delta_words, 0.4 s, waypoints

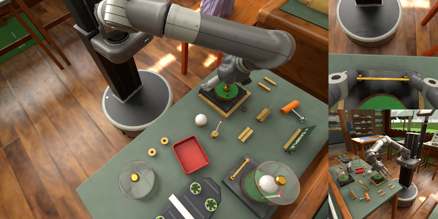R 148 578 445, -32 87 39, 75 -2 66, 73, tips 0 -49 176, 30 95 176, 0 47 178, -30 95 176. Base. Camera 1501, -7 88 48, 100 8 0

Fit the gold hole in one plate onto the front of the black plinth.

R right 0 open 8t500494501i500507497m500505500r500507497 B500500500
